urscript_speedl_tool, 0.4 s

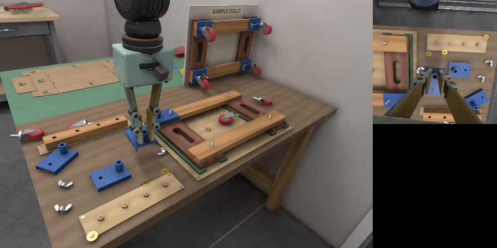R -90 382 533, -1 100 0, -84 -1 -54, 21. Base. Camera 1297, 4 54 84, 100 -7 0

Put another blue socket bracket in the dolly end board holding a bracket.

speedl(in_tool([0.062, -0.110, -0.055, 0.00, 0.00, 1.20]), a=5)
rq_move(240)
set_base([0.000, 0.000, 0.000])
